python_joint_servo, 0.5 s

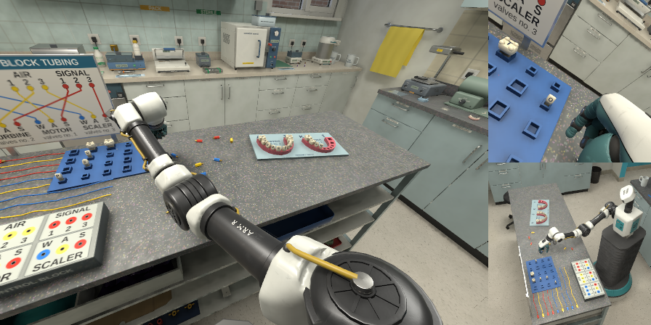R joints 71 1 47 -9 -76 23, 746 -272 957, 3 7 -100, 92 -39 0, 21, tips 15 21 124, 15 72 125, 7 43 74, -10 40 66, -22 39 59. Torso joints 276. Base. Head -46 35. Camera 100 -66 1385, 51 -58 -63, -71 -70 7
arm.servo_j([1.239, 0.026, 0.816, -0.163, -1.331, 0.400])
arm.gripper.move(0.021)
arm.move_thumb(0.015, 0.021, 0.124)
arm.move_index(0.015, 0.072, 0.125)
arm.move_middle(0.007, 0.043, 0.074)
arm.move_ring(-0.010, 0.040, 0.066)
arm.move_little(-0.022, 0.039, 0.059)
torso.move(0.276)
base.move(0.000, 0.000, 0.000)
head.move(-0.799, 0.618)

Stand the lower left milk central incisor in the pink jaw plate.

arm.servo_j([1.250, 0.012, 0.789, -0.167, -1.314, 0.405])
arm.move_middle(0.007, 0.044, 0.074)
arm.move_ring(-0.010, 0.041, 0.066)
